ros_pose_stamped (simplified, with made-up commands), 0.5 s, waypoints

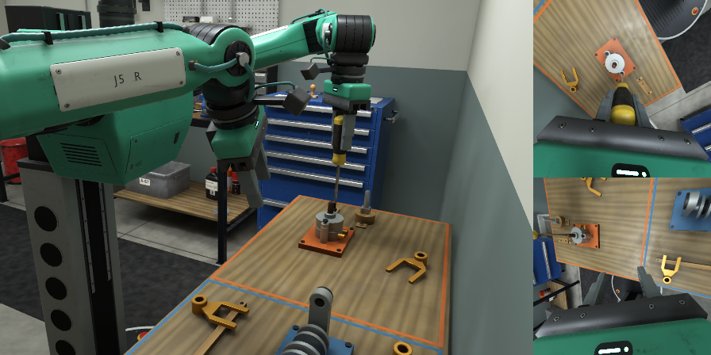R 448 -232 193, 16 39 -91, 11 -92 -37, 52. L 539 41 210, 1 0 -100, -58 81 0, 29. Base. Camera 615 -777 398, -26 91 -32, 96 29 4
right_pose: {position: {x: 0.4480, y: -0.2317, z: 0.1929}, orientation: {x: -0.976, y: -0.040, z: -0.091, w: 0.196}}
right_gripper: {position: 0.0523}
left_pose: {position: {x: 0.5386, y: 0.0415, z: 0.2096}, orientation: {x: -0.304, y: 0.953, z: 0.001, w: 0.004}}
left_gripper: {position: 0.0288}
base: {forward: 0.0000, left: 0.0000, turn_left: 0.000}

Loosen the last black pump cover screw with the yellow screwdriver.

right_pose: {position: {x: 0.4482, y: -0.2318, z: 0.1928}, orientation: {x: -0.976, y: -0.040, z: -0.091, w: 0.196}}
left_pose: {position: {x: 0.5385, y: 0.0412, z: 0.2173}, orientation: {x: -0.364, y: 0.931, z: 0.003, w: 0.003}}
left_gripper: {position: 0.0000}
base: {forward: 0.0000, left: 0.0001, turn_left: 0.000}
